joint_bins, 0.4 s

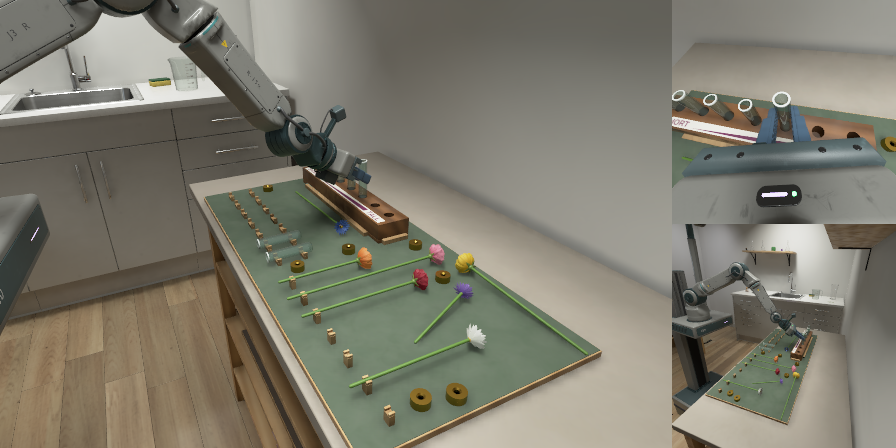R joints -16 57 -4 87 -24 -21 20, 793 200 924, 76 31 -57, 37 -93 0, 19. Torso joints 587. Base. Camera 440 -679 1273, 28 85 -44, 95 -33 -2

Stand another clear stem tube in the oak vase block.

126 138 125 124 133 122 125 29 128 128 128 128
